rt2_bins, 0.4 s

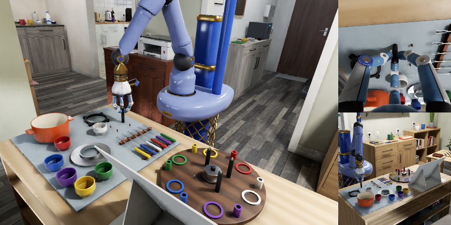R 380 -120 79, -1 -1 -100, 58 81 -1, 11, tips 0 -13 146, 12 7 146, -11 7 146. Base. Camera 997 620 531, -72 -54 -44, -62 79 6

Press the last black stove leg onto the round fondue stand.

0 128 128 136 128 128 128 255 128 129 128 128 128 128 128 128 128 128 128 128
